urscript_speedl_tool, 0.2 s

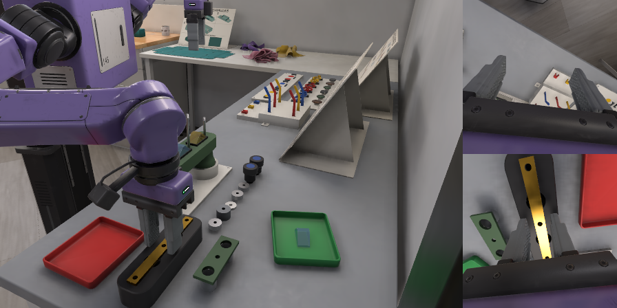R -104 363 405, 0 100 0, -92 0 40, 32. L -100 155 1023, 0 100 0, 10 0 99, 94. Base. Camera 1269, 1 46 89, 100 -2 0

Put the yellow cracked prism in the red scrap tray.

speedl(in_tool([-0.001, 0.000, -0.191, 0.00, 0.00, 0.00]), a=5) # right
rq_move(169) # right
speedl(in_tool([0.000, 0.000, 0.000, 0.00, 0.00, 0.00]), a=5) # left
rq_move(0) # left
set_base([0.000, 0.000, 0.00])
